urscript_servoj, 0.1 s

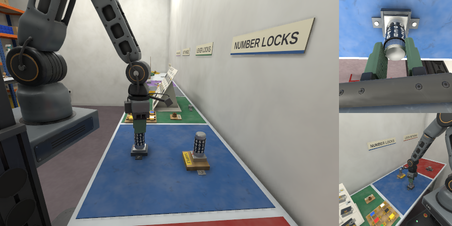R joints 79 18 136 0 26 -18, 121 -303 101, 0 1 -100, -87 -49 0, 31. Torso joints 529. Base. Camera -374 -503 338, 93 18 -32, 20 -98 5
servoj([1.3721, 0.3185, 2.3754, 0.0041, 0.4564, -0.3147])
rq_move(170)
set_torso([0.529])
set_base([0.000, 0.000, 0.0000])

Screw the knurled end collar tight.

servoj([1.3732, 0.2537, 2.3812, 0.0097, 0.5161, -0.3072])
rq_move(92)
set_base([0.000, 0.000, -0.0001])
